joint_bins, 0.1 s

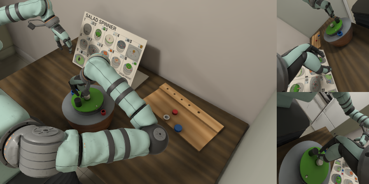R joints 64 48 -42 129 120 -91 13, 327 -40 210, 0 0 -100, -18 98 0, 0, tips 13 30 104, 13 49 105, 6 37 62. L joints 61 72 -40 106 134 -85 -12, 465 207 226, 0 0 -100, -17 99 0, 24, tips 13 -14 104, 13 -64 105, 6 -36 62. Torso joints 243. Base. Camera -8 -572 878, 54 40 -74, 62 -78 3

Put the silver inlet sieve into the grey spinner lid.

121 137 133 124 126 130 125 61 128 123 127 128 132 127 128 128 128 128 128 128 128 128 128 128 76 128 128 128 128 128 128 128 128 128 128 128 128 128
